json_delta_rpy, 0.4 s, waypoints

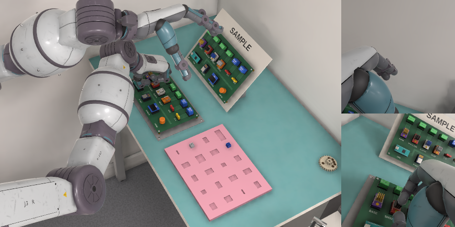R 853 -55 858, 5 8 -99, 86 -52 0, 4, tips 24 40 134, 27 75 132, 9 54 93. L 707 -326 1266, 21 -72 -66, -97 -10 -21, 119, tips 21 14 152, 30 -130 154, 6 -130 154. Base. Camera 35 -746 1988, 51 38 -77, 60 -80 0

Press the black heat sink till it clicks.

{"right": {"position": {"x": -1.8, "y": 0.6, "z": 2.4}, "rotation": {"roll": 0.0, "pitch": 0.9, "yaw": 0.0}, "grip": 0.05, "thumb": {"thumb_x": 0.0, "thumb_y": 0.1, "thumb_z": 0.0}, "index": {"index_x": -1.6, "index_y": 3.5, "index_z": 5.5}, "middle": {"middle_x": 0.0, "middle_y": -0.2, "middle_z": -0.4}}, "left": {"position": {"x": 2.4, "y": 0.4, "z": 0.0}, "thumb": {"thumb_x": -0.1, "thumb_y": -0.1, "thumb_z": 0.0}, "index": {"index_x": 0.0, "index_y": 0.1, "index_z": 0.0}, "middle": {"middle_x": 0.0, "middle_y": 0.1, "middle_z": 0.0}}, "base": {"forward": 0.1, "left": 0.1, "turn_left": 0.0}}
